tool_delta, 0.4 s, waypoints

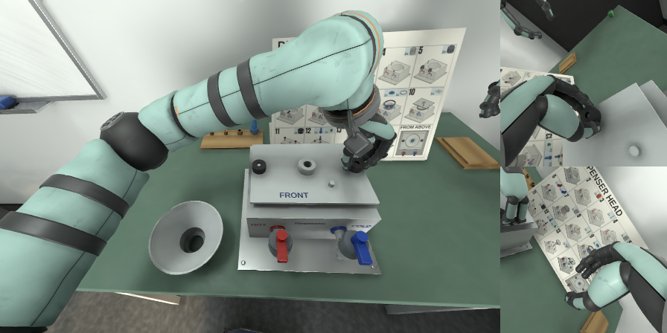R 359 165 217, 0 100 0, -28 0 96, 31, tips 13 17 104, 20 61 105, 6 61 105. L 179 250 218, -1 100 0, -97 -1 -24, 18, tips 13 -23 104, 21 -54 105, 5 -53 105. Base. Camera 385, -4 75 66, 100 6 0

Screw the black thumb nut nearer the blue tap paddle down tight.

R500500500t500500500i500500500m500500500 L500499500500500600485t500487496i498509498m500507497 B500500500
